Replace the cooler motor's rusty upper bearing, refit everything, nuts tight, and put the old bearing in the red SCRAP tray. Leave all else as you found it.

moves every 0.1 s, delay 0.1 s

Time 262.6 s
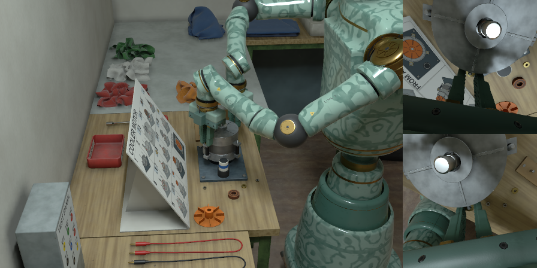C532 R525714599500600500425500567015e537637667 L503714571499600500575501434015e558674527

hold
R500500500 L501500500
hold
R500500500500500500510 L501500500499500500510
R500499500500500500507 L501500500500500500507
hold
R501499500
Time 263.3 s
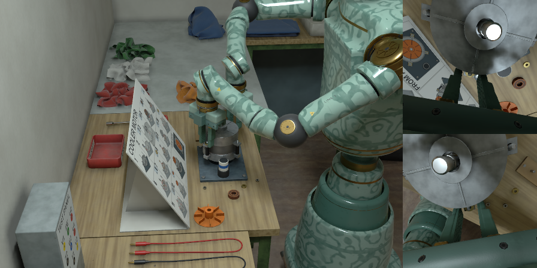C532 R525714599500600500425500567022e537637667 L503715571499600500575500434022e558674527

R501499500
R500492500 L501492500
R500484501 L501484499500499500500
R498479504500493500500 L505479496500493500500
R496479508500484500500 L511478493500485499500
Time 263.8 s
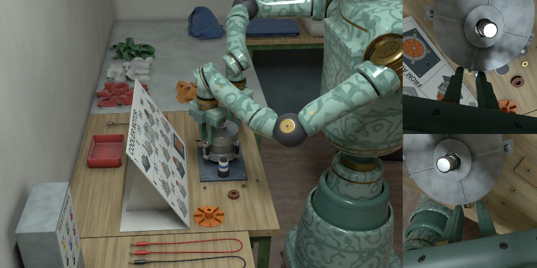C532 R525710599500600500425500567022e537635668 L503711570499600500575501434022e557673526

R492485513500476501500 L517485488500477499500
R489493517500470500500 L521494484500469499500
R488498518500467500500 L523499482501466499500
R488500518500466500500 L524500482501466499500e511496470
R488500518500465500500 L524501482500465499500e511496472
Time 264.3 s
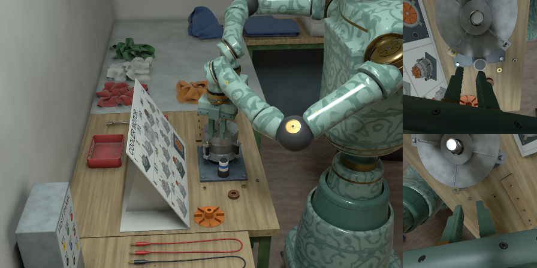C532 R520704607500600500403500525022e538635676 L512705564499600500597501475022e559668512

R489501518500466501500 L524502482500465499500
R489504518500466501500 L524504482501466499500
R488507518500466500500 L523507482501466499500
R488515519500466500500 L523515482501465499500
R489524518499467501500 L522524483501466499500e522510481
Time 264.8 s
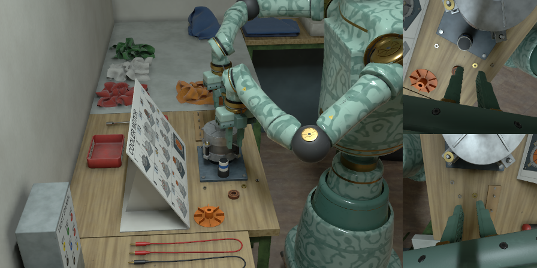C532 R514706617500600501408501460022e541641683 L524706554499600500592501540022e566665496

R491533514500474501500 L518533487500474499500e523518489
R494539509500482500500 L512538491500482500500e521521496
R497537505500490500500 L506535495500490500500
R499529502 L502529498
R500520500500499501500 L501521500500500500500
